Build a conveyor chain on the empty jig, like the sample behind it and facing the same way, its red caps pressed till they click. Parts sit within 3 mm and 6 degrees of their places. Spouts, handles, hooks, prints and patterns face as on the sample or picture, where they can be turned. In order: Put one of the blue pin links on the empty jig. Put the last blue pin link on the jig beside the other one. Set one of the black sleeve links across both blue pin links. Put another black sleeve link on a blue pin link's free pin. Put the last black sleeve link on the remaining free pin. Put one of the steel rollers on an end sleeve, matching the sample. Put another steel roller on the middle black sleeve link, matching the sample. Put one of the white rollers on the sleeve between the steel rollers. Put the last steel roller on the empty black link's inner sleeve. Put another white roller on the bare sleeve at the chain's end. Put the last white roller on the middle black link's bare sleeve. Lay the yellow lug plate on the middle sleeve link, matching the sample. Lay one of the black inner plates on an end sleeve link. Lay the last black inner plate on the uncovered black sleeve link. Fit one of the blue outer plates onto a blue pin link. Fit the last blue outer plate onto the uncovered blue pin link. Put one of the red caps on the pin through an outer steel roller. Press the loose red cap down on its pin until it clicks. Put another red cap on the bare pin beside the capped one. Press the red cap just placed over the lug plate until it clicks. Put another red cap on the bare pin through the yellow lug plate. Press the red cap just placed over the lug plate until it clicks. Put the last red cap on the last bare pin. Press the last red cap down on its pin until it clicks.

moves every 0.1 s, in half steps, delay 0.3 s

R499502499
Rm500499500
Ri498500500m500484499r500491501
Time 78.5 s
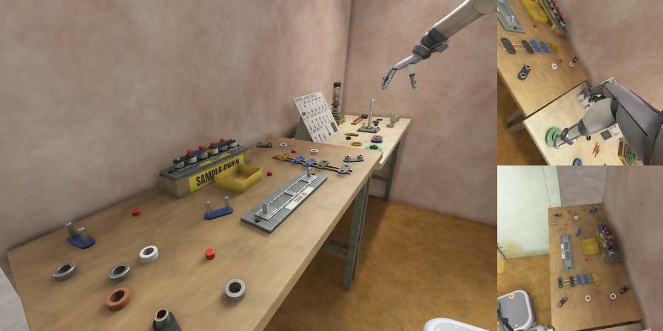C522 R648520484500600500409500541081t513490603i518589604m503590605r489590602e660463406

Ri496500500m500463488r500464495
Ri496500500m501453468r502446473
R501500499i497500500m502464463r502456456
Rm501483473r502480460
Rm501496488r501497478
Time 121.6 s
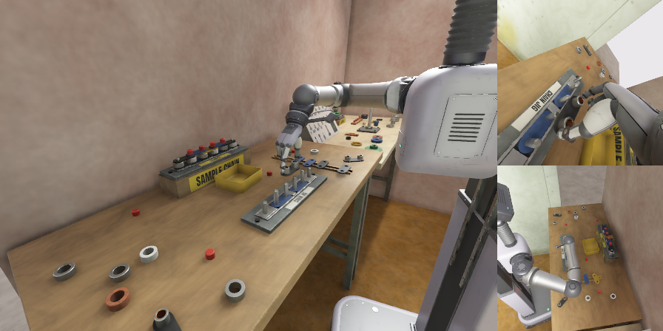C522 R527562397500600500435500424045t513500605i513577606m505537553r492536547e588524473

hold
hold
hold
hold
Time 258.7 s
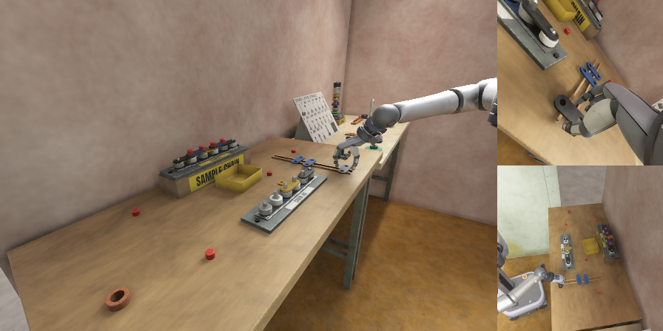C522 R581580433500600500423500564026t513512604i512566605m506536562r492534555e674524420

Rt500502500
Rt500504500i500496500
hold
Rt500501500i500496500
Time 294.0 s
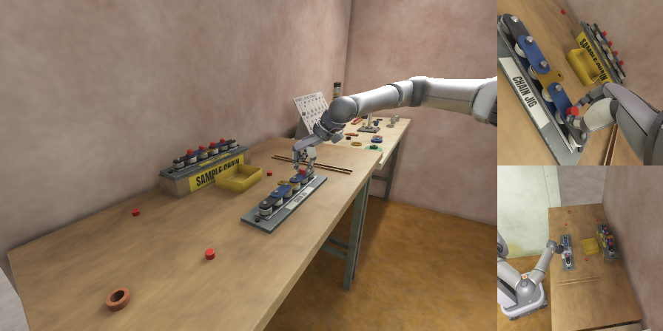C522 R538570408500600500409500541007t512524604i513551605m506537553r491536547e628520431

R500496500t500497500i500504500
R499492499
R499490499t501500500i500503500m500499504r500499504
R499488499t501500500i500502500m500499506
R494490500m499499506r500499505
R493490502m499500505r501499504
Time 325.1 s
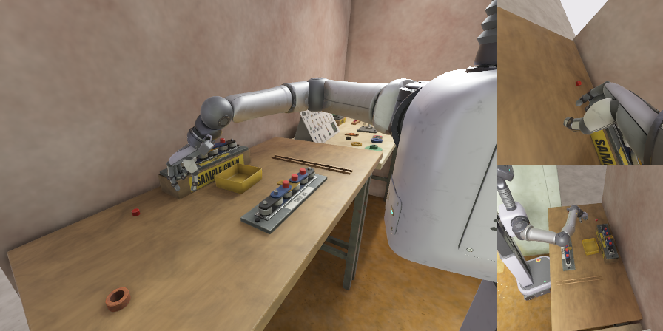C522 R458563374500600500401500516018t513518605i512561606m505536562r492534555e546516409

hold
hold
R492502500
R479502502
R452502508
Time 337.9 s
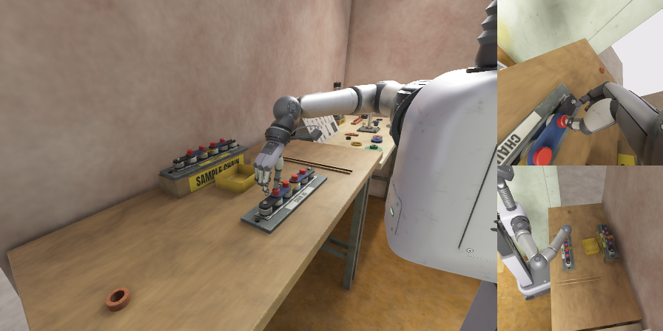C522 R511567375501600502436502423014t513520604i512558606m505536562r492534555e594521413

R503490497t499503500
R507470495t499493500i500508500
R517438488496500502500t499483499i500516499
R526412481t500482499i500516499
R523400481
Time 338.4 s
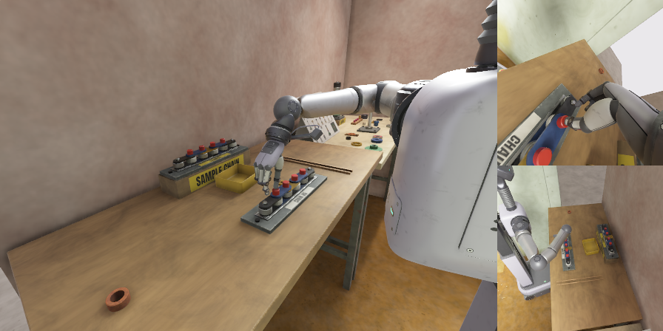C522 R511567375501600501436501423014t513521605i512558606m505536562r492534555e595521413

R515402487
R505424494
R501452499
hold
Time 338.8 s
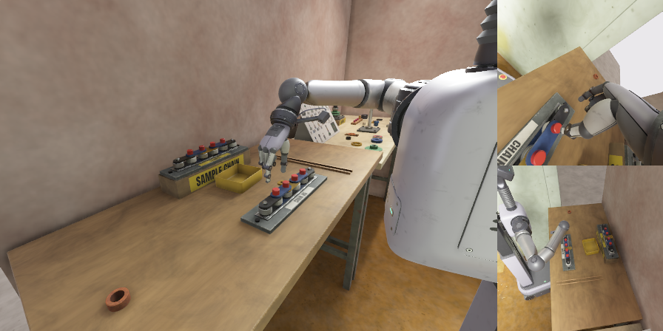C522 R515554373500600499436499423038t512505605i512574605m505537562r492534555e598520412

hold
R499500499
hold
hold
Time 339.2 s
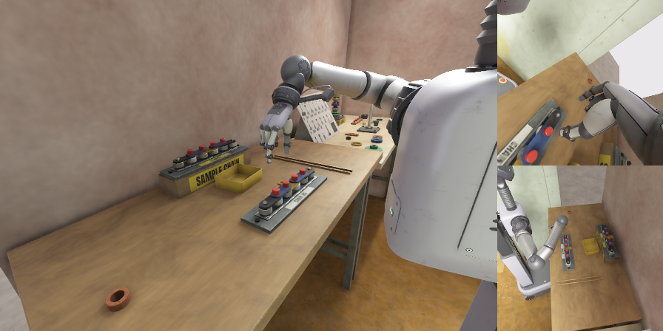C522 R515544372500600499436499423040t512503604i512575605m505537562r492534555e597518413

hold
hold
hold
hold
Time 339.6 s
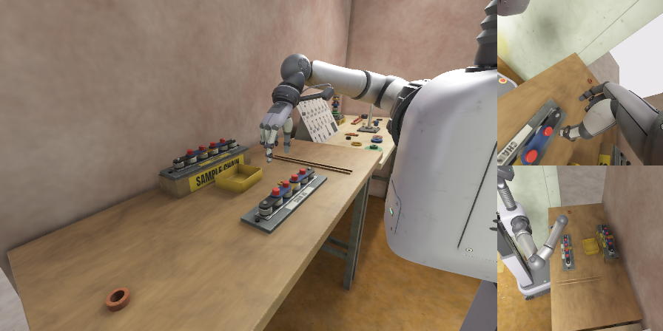C522 R515543372500600499436499423040t512503604i512575605m505537562r492534555e597518413

hold
hold
hold
hold
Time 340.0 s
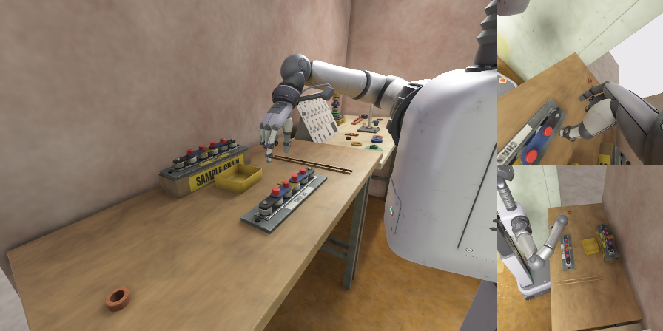C522 R515543372500600499436499423040t512503604i512575605m505537562r492534555e597518413

done
